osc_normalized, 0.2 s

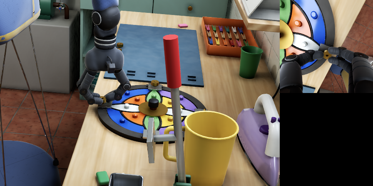R 581 -414 866, 0 0 -100, -90 -43 0, 12, tips 0 -19 157, 15 14 159, -15 16 160. Base. Camera 869 -1579 1522, -14 88 -46, 98 19 7

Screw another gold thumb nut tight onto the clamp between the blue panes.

[0.003, -0.002, 0.000, 0.004, -0.003, -0.571, 1.00, 0.000, 0.000, 0.000, 0.000, 0.000, 0.000, 0.000, 0.000, 0.000, 0.000, 0.000, 0.000]
